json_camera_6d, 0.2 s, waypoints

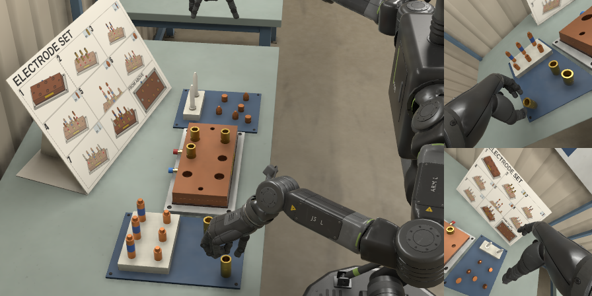R -20 -371 1868, 0 78 62, -99 -6 8, 96, tips 15 -12 123, 24 105 124, 6 106 125, -10 40 66, -22 39 59. L 11 229 1496, 0 78 63, 99 6 -8, 32, tips 15 -24 125, 24 -71 126, 6 -71 126, -10 -40 66, -21 -39 60. Base. Camera 1192, 0 -78 -62
{"right": {"position": [-0.020, -0.371, 1.868], "rotation": [-0.101, 0.618, -0.780, -0.995, -0.062, 0.080], "gripper": 0.096, "thumb": [0.015, -0.012, 0.123], "index": [0.024, 0.105, 0.124], "middle": [0.006, 0.106, 0.125], "ring": [-0.010, 0.040, 0.066], "little": [-0.022, 0.039, 0.059]}, "left": {"position": [0.011, 0.229, 1.496], "rotation": [0.104, -0.623, 0.775, 0.995, 0.064, -0.083], "gripper": 0.032, "thumb": [0.015, -0.024, 0.125], "index": [0.024, -0.071, 0.126], "middle": [0.006, -0.071, 0.126], "ring": [-0.010, -0.040, 0.066], "little": [-0.021, -0.039, 0.060]}, "base": [0.000, 0.000, 0.000]}

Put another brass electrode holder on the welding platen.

{"right": {"position": [-0.021, -0.371, 1.868], "rotation": [-0.101, 0.617, -0.781, -0.995, -0.061, 0.081], "gripper": 0.096, "thumb": [0.015, -0.012, 0.123], "index": [0.024, 0.106, 0.124], "middle": [0.005, 0.106, 0.125], "ring": [-0.010, 0.040, 0.067], "little": [-0.021, 0.039, 0.060]}, "left": {"position": [0.010, 0.232, 1.501], "rotation": [0.104, -0.622, 0.776, 0.995, 0.063, -0.083], "gripper": 0.032, "thumb": [0.016, -0.024, 0.125], "index": [0.024, -0.071, 0.126], "middle": [0.006, -0.071, 0.126], "ring": [-0.010, -0.040, 0.066], "little": [-0.021, -0.039, 0.060]}, "base": [0.000, 0.000, 0.000]}
